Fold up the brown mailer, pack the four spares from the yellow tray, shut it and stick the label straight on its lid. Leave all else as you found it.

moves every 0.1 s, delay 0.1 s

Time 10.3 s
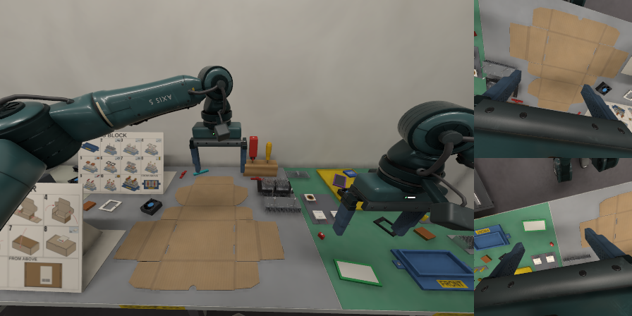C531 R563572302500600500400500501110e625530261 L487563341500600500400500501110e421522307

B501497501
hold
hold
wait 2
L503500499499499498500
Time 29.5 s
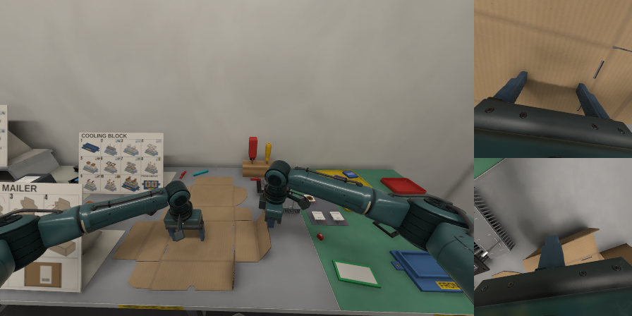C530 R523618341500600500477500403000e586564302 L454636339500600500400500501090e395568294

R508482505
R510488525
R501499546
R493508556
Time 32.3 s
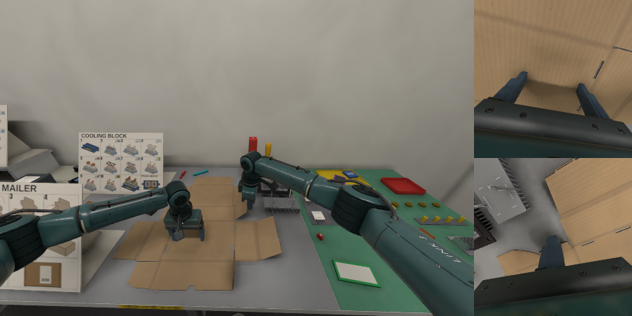C530 R509622365501600500477500403000e560563310 L454636339500600500400500501090e395568295

R465494501
R465499502
R468507502
R473515502
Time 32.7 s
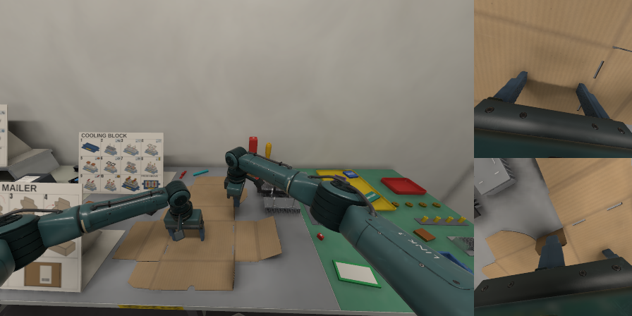C530 R495619365500600500477500403000e548561310 L454636339500600500400500501090e395568294

R479522502
R482525502
R487525502
R491523502
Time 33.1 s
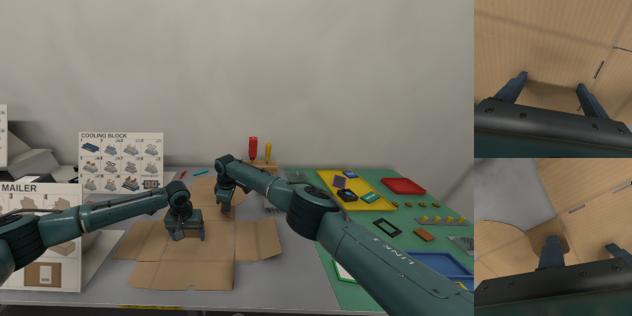C530 R487627365500600500477500403000e534563307 L454636339500600500400500501090e395568294

R495521502
R498519502
R499512502
R500507502
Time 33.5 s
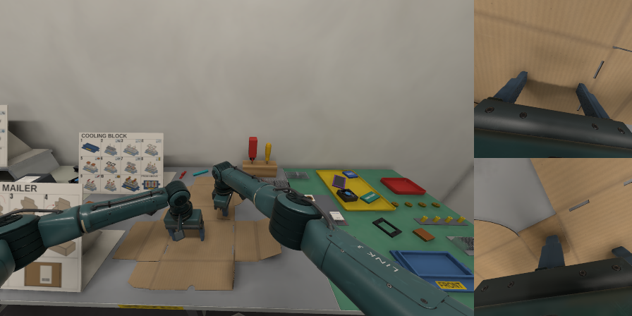C530 R485633365499600500477500403000e525564304 L454636339500600501400500501090e395568295

R502493502 L500515500
R505475502 L500514500
R511462501e538487517 L500510500
R514461500 L501507499
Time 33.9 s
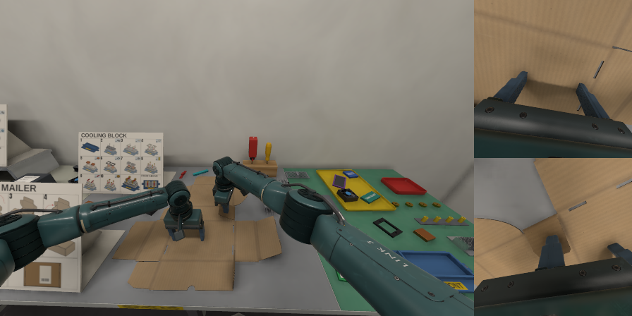C530 R486626365500600500477500403000e531563306 L454636339500600500400500501090e395568294

R513460499 L506506497500498500500
R509460497499499500540 L512506494500496500500
R513470490499494500540 L521506491500494500500
R521484482500489500540 L527506488499493500500
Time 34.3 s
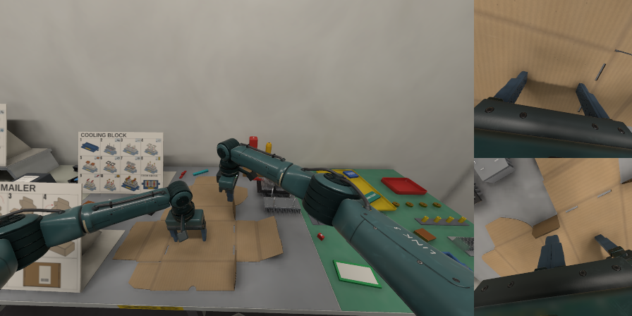C531 R491610364500600500478500402004e543556310 L457635338500600501400500498090e396568294

R529494476500485500540 L532506486499492500500
R499501502500501500540 L499500501500500500500
R486503512499507500540
R487502507499504500540
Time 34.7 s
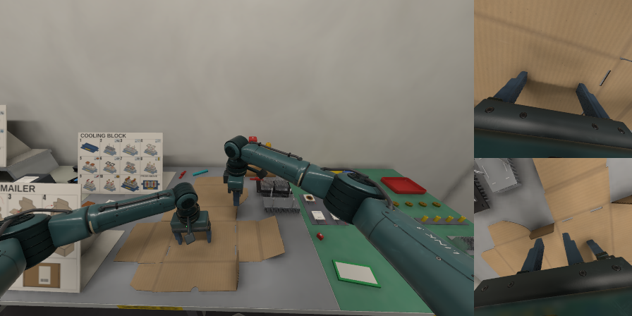C531 R494607360500600500484500401044e551556310 L461635336500600500400500494090e398569295

R501501500500500500540
R501500500501500500540
R499501501500500500538
hold
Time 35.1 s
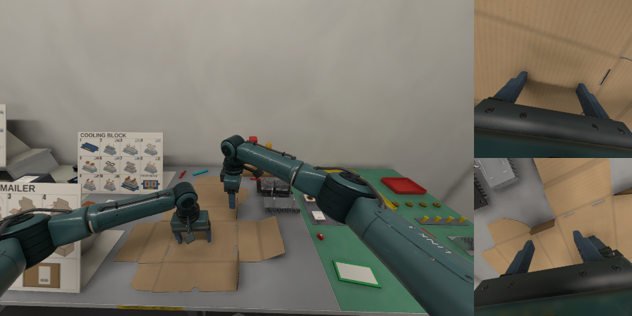C531 R494607361500600501484501401076e551556310 L460635336500600500400500494090e398569295

R500501500
hold
L500500500500500500460
R502505506500496500496 L499486500500499500460
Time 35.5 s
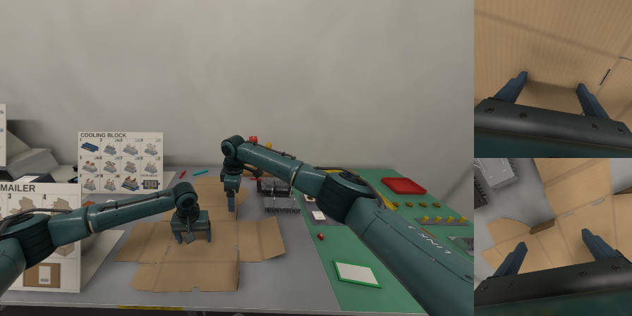C531 R494607361499600500484500401100e551556310 L460635336500600500400500494090e398569295

R505510514500491499500 L497465499500499500460
R507515516500489499500 L488454495500496500460
R506518514500490500500 L478456490500493500460
R503521509500494500500 L471459488500491500460
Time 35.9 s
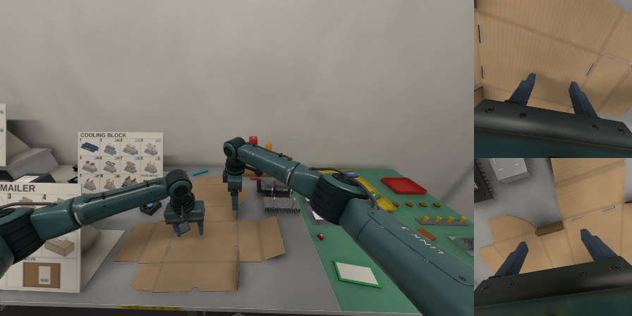C531 R496612366500600500496500400096e547557310 L457621335500600501400500490057e395565295

R501523504 L470460488500490500467
R500524501501499500500 L478472491499492500500
R501525501 L490488495
R501525500
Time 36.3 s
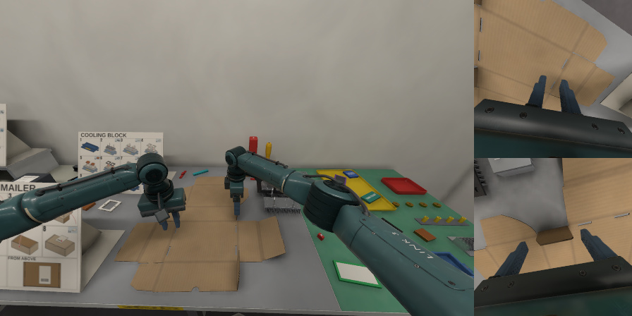C531 R497621367500600500500500400096e544560309 L447608331500600500402500478021e385558288

R500525500
R499517500
hold
R500501500
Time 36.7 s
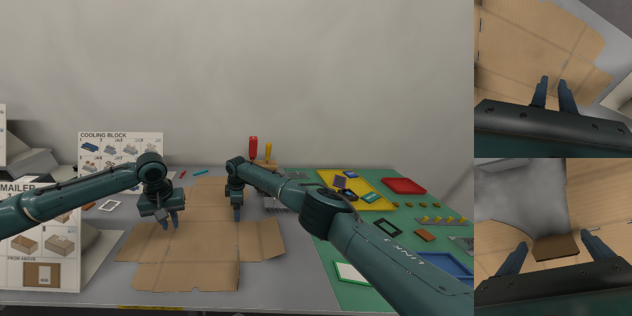C531 R497630367500600500500500400096e542565308 L447608331500600500402500478019e385558288

R500500500500500500469
hold
hold
R500500500
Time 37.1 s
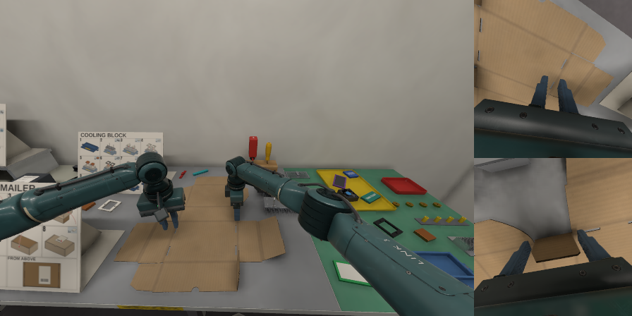C531 R497630367500600500500500400080e542565307 L447608331500600500402500478019e385558288

hold
hold
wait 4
L499501500
L499501501
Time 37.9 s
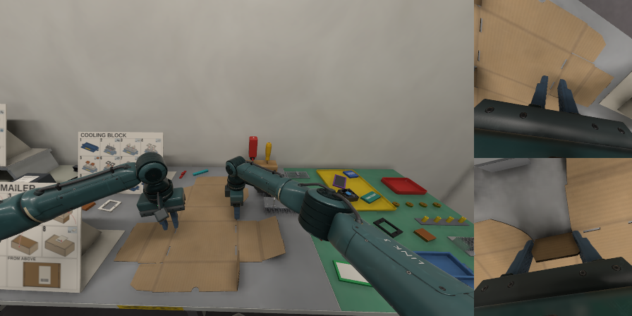C531 R497630367500600501500501400069e542565308 L447608331500600500402500478019e385558288

hold
hold
hold
R502500500500499500500
R505499500500498500500
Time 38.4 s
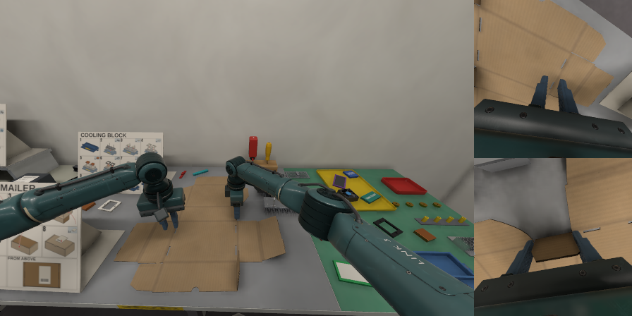C531 R497630367500600501500501400069e542565308 L447608331500600500402500478019e385558288

R510499500499496500500
R512499500499494500500
R515499500499493500500
R516500499500492500500
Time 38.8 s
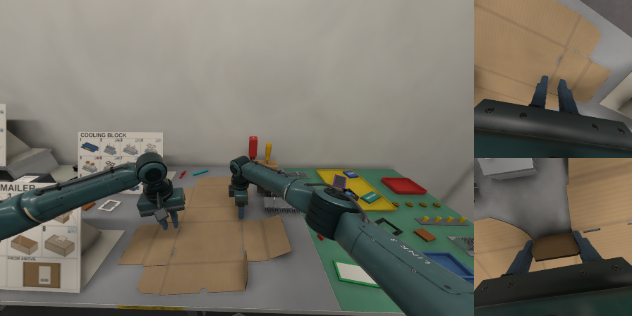C531 R501629368500600500507501400069e546565308 L447608331500600500402500478019e385558288

R518500499500492500500e520498503
R517500499500493500500
R514500499499494499500
R510502499499495500500
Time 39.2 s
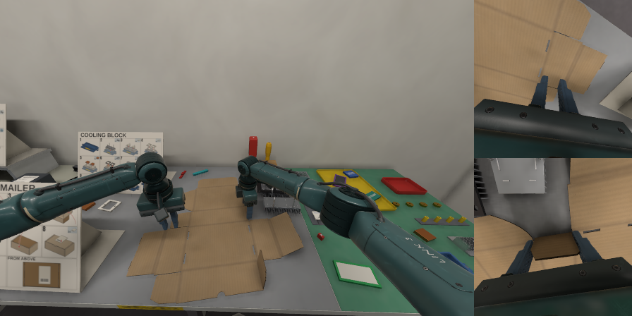C531 R508629367500600501517501401069e554565309 L447608331500600500402500478019e385558288

R505501499
R502501499500499500500
hold
hold
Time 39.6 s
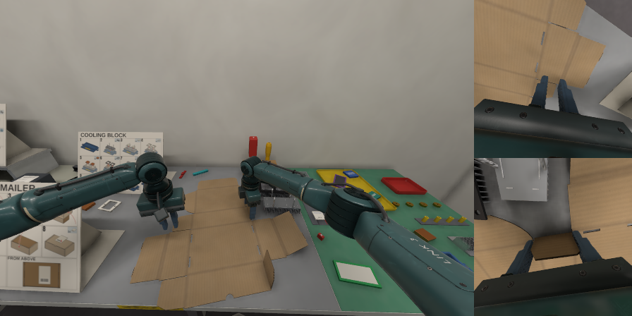C531 R510629367500600501521501402069e557565308 L447608331500600500402500478019e385558288

R501500500499496500500
R501500500499493500515
hold
hold
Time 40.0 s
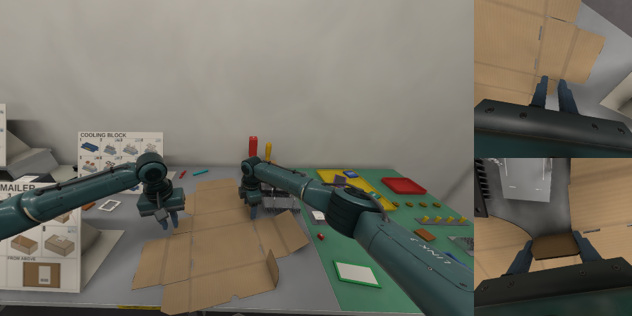C531 R510629367500600500526500404073e557565308 L447608331500600500402500478019e385558288

hold
R497499498500500500516
R486497488500503500500
R476496475500505500500
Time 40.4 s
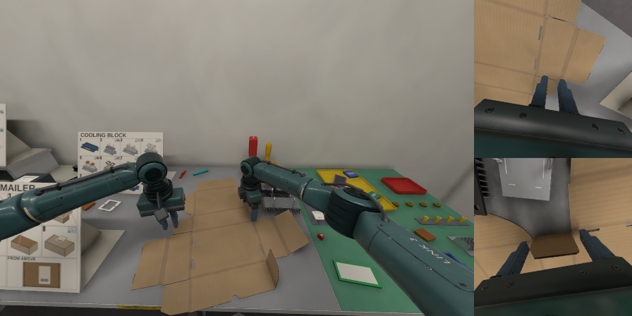C531 R509629366500600500526500404097e557565308 L447608331500600500402500478019e385558288

R480497462500504500500
R491498455
R498499451
R499502452e525506494
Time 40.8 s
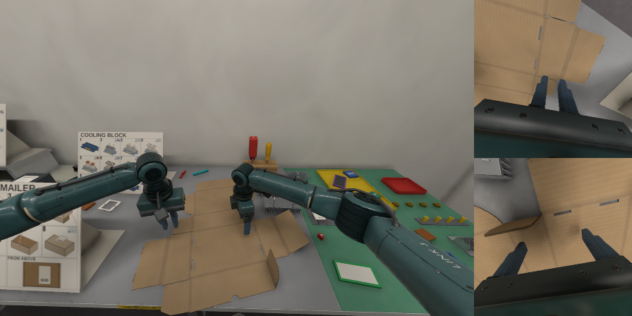C531 R502628348500600501522501402100e565569307 L447608331500600500402500478019e385558288

R500511462
R500520474
R500521487
R500517496
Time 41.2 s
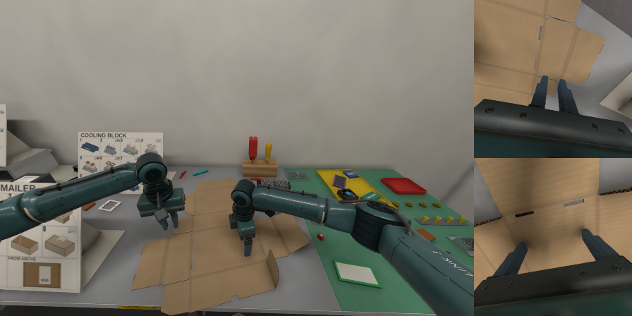C531 R502634336500600500522500402100e570573304 L447608331500600500402500478019e385558288

R500514500
R500517499
R500518499
hold
hold
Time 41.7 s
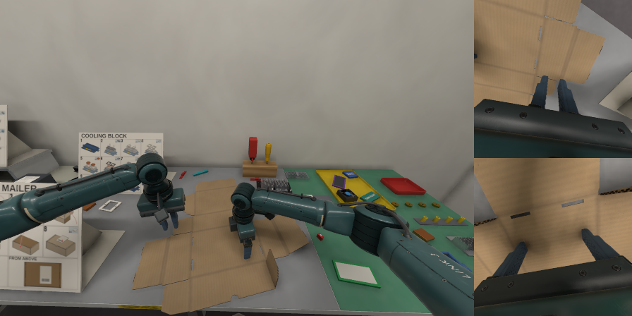C530 R502635337500600500522500402100e570573305 L447608331500600500402500478019e385558289

L492511510500500500480
L484521518
L480527522
L480526522e499504498
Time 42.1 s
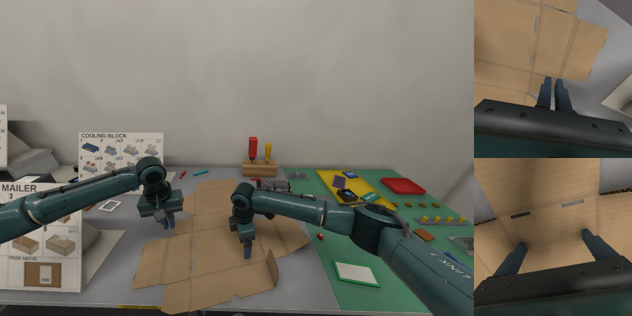C530 R502635337500600500522500402100e570573305 L443613335500600500402500478004e384559288

L481526522e501504500
L481527521e502504501
L485527518e503509500
L488528514e504510501
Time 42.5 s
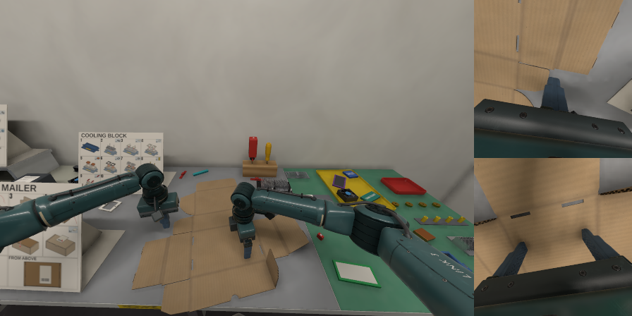C530 R502634337500600500522500402100e570573305 L434625344500600500402500478000e385562288

L494527509
L498525505
L500520503
L500516502
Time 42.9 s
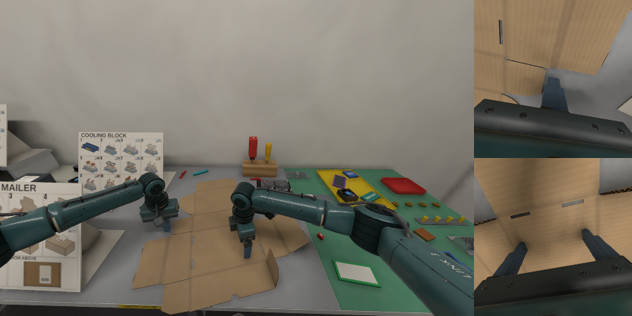C530 R502634337500600500522500402100e570573305 L433634346500600500402500478000e387565288

L500509502
hold
hold
L506504503
L511504505
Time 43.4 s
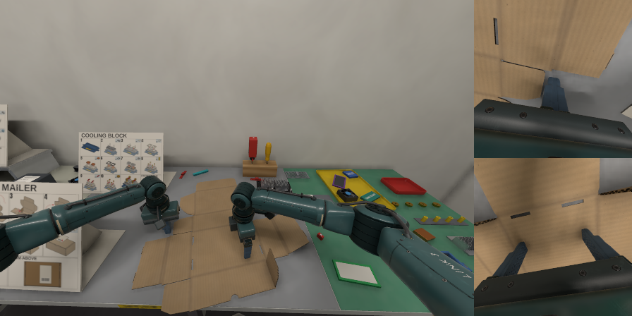C530 R502634337500600500522500402100e570573305 L433636347500600500402500478000e387567289

L512503505
L508503503
L507501502500501499500
L507497502
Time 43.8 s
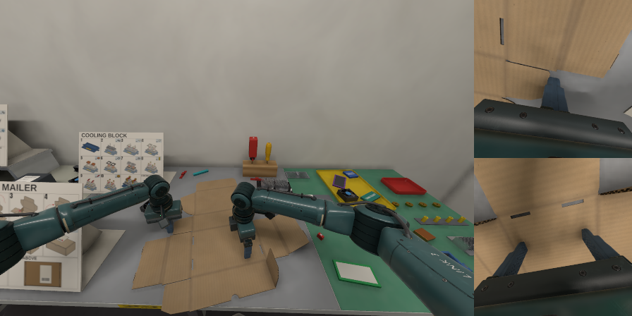C530 R502634337500600500522500402100e570573305 L435636347499600500402499478000e389567290

L507492502
L508487503
L511483503
L513480504
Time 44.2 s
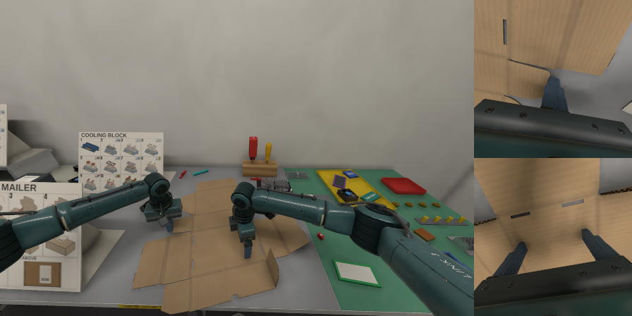C530 R502634337500600500522500402100e570573305 L435633347498600500402498479000e389566290

L517479504
L522480505
L528483507
L532488508e517496515
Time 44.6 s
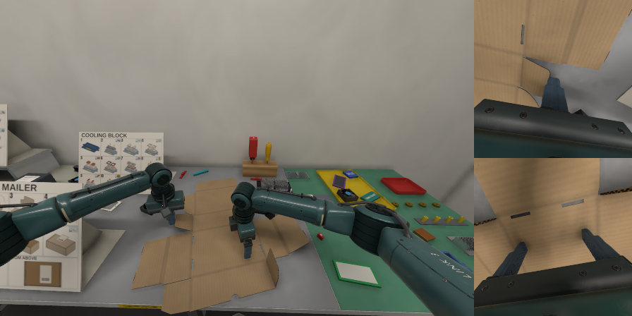C530 R502634337500600500522500402100e570573305 L440623349498600500402498478000e392563294

L536496509e520497516
L535500509
L531507508
L526515507
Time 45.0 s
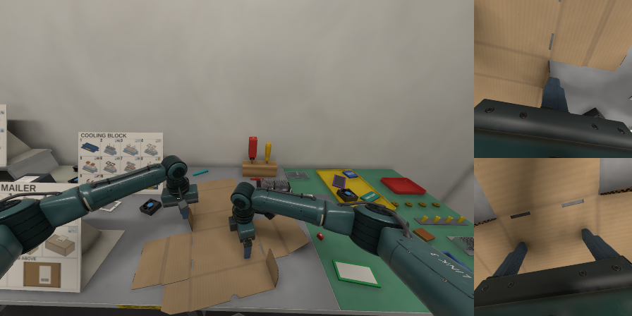C530 R502634337500600500522500402100e570573305 L452621351499600500402499479000e398562299

L520522506
L516525506
L512524505
L508523503
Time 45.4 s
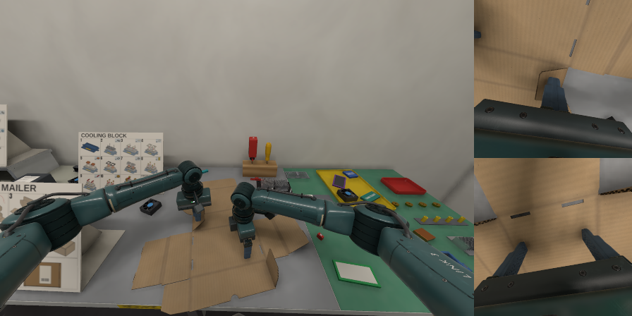C530 R502634337500600500522500402100e570573305 L462628353500600500402500479000e407566302

L504521502
L501519502
L500512502
L499509502
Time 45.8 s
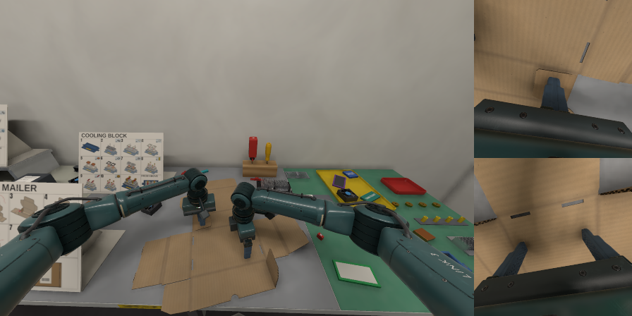C530 R502634338500600500522500402100e570573305 L464634354500600501402500479000e410570303

L497494501
L495477500
L489463500e485481499
L484462496e481479497
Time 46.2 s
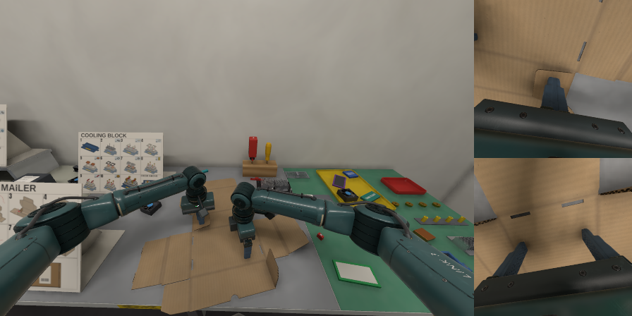C530 R502634337500600500522500402100e570573305 L463628353500600500402500479000e406566302

L481468483
L479475469
L471487461
L464500459
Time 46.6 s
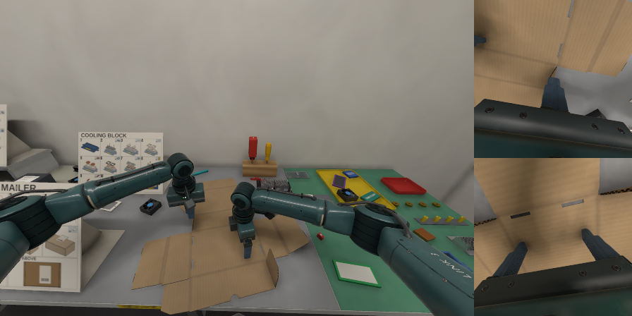C530 R502634337500600500522500402100e570573305 L456616346500600501402500479000e397561299

L458511463
L455517469
L453519473
L452520474
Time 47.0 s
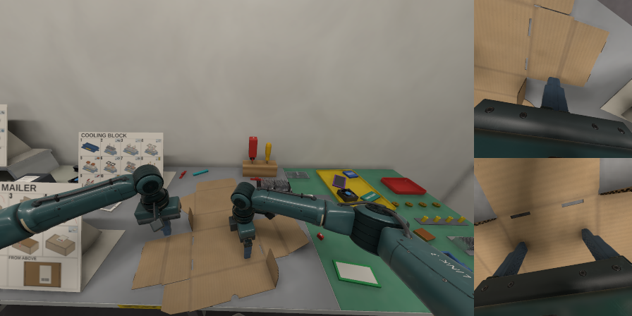C530 R502634337500600500522500402100e570573305 L440618330500600501402500479000e381561283

L453521474
L456523476
L468529484
L483533493e496500490
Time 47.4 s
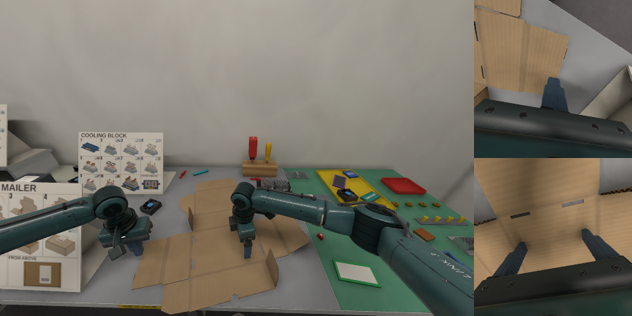C530 R502634337500600500522500402100e570573305 L420626319500600501402500479000e369558265

L495529498
L499518501
L500509501
hold
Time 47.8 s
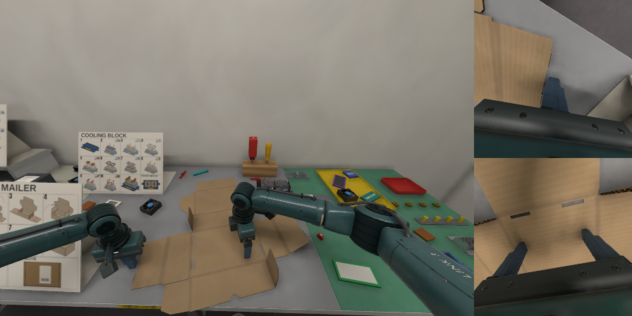C530 R502634337500600500522500402100e570573305 L416636317500600500402500479000e369559263

hold
L505505504
L510504505
L511504506
L510503505
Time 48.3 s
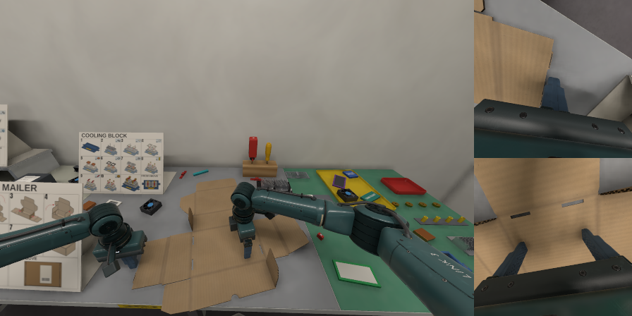C530 R502634337500600500522500402100e570573305 L418636318500600500402500479000e370560265

L506501504
L506497504
L507492504
L508486504
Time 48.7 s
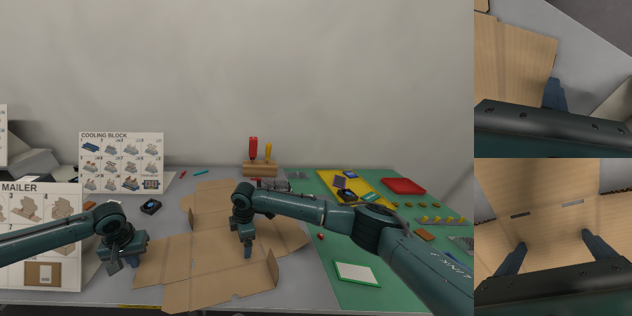C530 R502634337500600500522500402100e570573305 L418636318498600500402498479000e370560265

L511481505
L514477505
L518477506
L522479507
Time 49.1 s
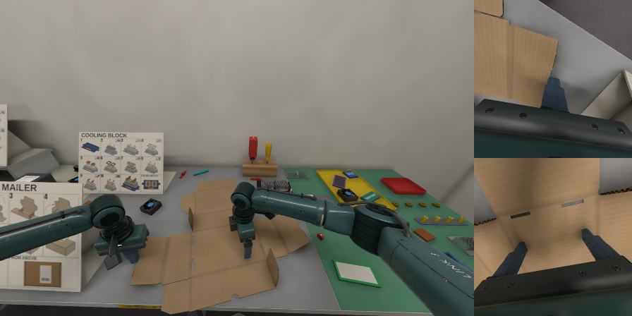C530 R502634337500600500522500402100e570573305 L420628318498600500402498478000e370558266

L526482508
L529487508
L530493508
L526495508
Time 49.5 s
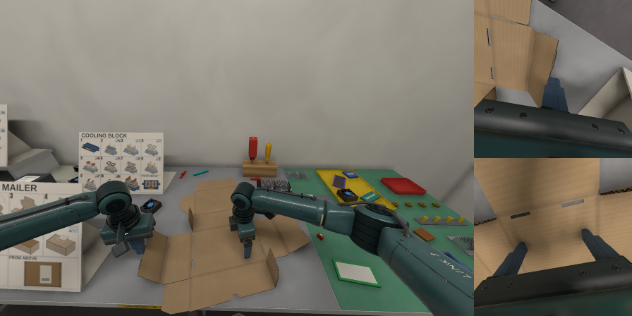C530 R502634337500600500522500402100e570573305 L429619320499600500402499479000e373558273

L509488504
L493482496
L495488477
L508499458e490494482
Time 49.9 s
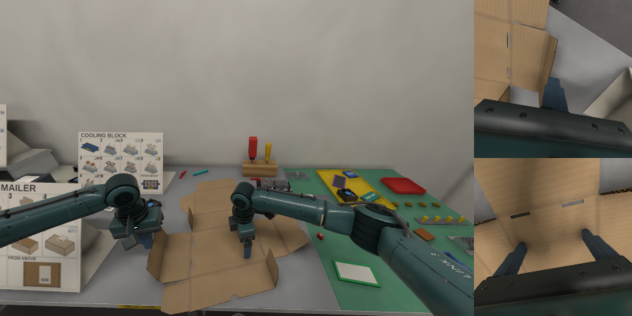C530 R502634337500600500522500402100e570573305 L431614319500600500402500479000e372557271

L517507448e491496484
L519512450
L519527470
L519542491
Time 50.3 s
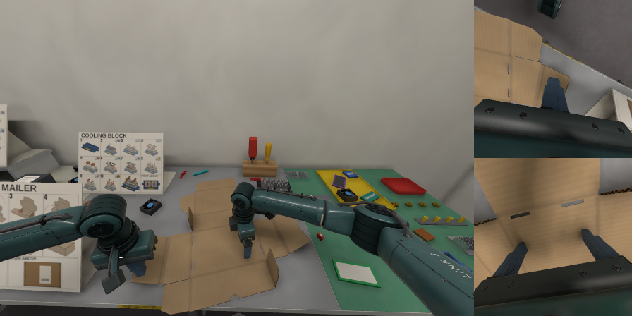C530 R502634337500600500522500402100e570573305 L437616301500600501402500479000e370556267

L514547502
L507542504
L502530503
L501518502
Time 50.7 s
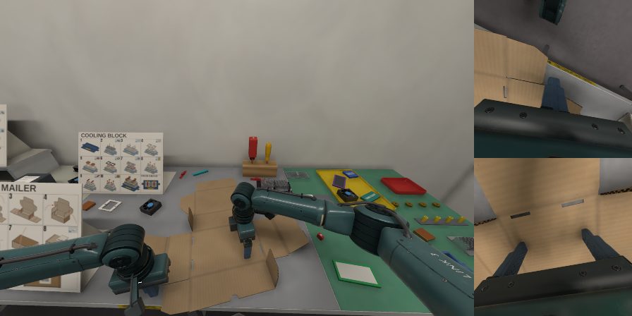C530 R502634337500600500522500402100e570573305 L443633298500600500402500479000e374565271

L500508502
hold
hold
L505505503
L510504504
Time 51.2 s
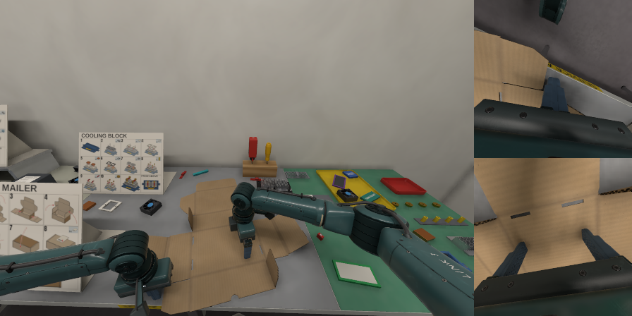C530 R502634337500600500522500402100e570573305 L443636298500600500402500479000e374567271

L512504505
L509503504
L507501503
L507498503
